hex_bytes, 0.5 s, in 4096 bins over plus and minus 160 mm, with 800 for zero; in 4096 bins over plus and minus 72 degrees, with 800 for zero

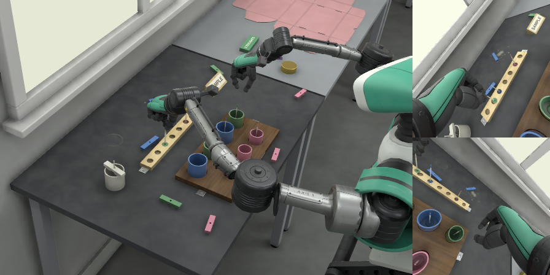R 182 1053 1502, 0 100 -1, -88 1 47, 6, tips 15 32 125, 15 62 126, 7 44 74, -10 40 66, -22 39 60. L -48 1069 1310, -5 100 7, 53 9 -84, 0, tips 15 -38 124, 16 -54 126, 7 -43 72, -10 -40 64, -22 -39 58. Base. Camera 1191, 4 65 76, 100 -7 0

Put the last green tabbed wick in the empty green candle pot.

800800800800800800EE5800800800800800800800800800800800800800800800CC9B1066E800800800FFF800800800800800800800800800800800800800800800800800800
